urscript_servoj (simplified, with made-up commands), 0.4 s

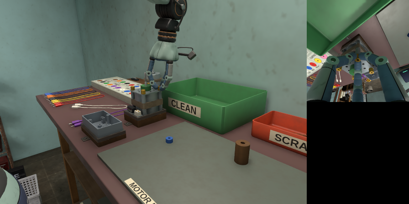R joints -11 37 81 7 61 165, 530 142 121, -12 11 -99, -92 -38 7, 8, tips 0 -12 146, 10 5 146, -12 7 147. Torso joints 288. Base. Camera 93 -427 300, 55 77 -31, 80 -59 -5
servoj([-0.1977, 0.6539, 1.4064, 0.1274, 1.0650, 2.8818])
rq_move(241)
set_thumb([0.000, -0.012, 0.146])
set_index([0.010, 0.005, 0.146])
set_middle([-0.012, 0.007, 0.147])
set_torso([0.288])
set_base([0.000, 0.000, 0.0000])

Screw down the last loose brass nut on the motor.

servoj([-0.1714, 0.6829, 1.3604, 0.1950, 1.1313, 2.5864])
rq_move(228)
set_thumb([0.000, -0.016, 0.146])
set_index([0.014, 0.008, 0.146])
set_middle([-0.016, 0.009, 0.147])
set_base([0.000, 0.000, 0.0001])
